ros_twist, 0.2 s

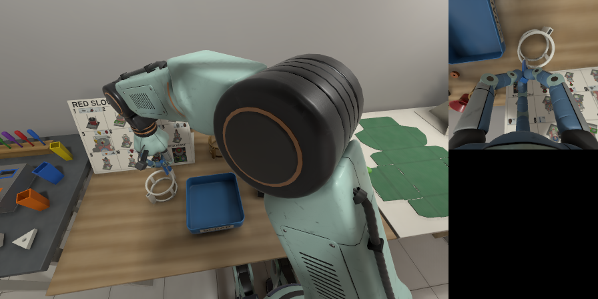R 408 355 175, 0 0 -100, 61 80 0, 6, tips 0 -10 145, 9 4 145, -11 5 145. Base. Head -8 51. Camera 56 199 644, 62 -9 -78, -14 -99 0

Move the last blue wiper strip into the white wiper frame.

twist: {linear: {x: -0.119, y: 0.164, z: 0.013}, angular: {x: -0.02, y: -0.01, z: -0.05}}
gripper: {position: 0.000}
thumb: {thumb_x: 0.000, thumb_y: 0.000, thumb_z: 0.000}
index: {index_x: 0.000, index_y: 0.000, index_z: 0.000}
middle: {middle_x: 0.000, middle_y: 0.000, middle_z: 0.000}
cmd_vel: {linear: {x: 0.000, y: 0.000}, angular: {z: 0.00}}
head: {pan: 0.00, tilt: 0.00}
